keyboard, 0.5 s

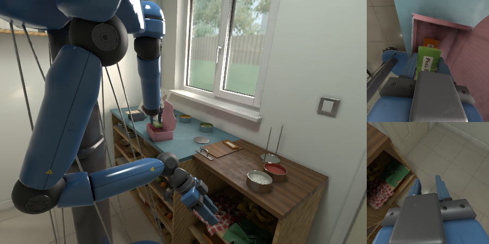R 119 486 495, 69 70 -16, -15 -9 -99, 39. L -181 495 1375, 0 100 0, 91 0 42, 51. Base. Camera 1416, 2 33 94, 100 -5 0

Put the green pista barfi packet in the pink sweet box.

L> d6 f55 w2 x6
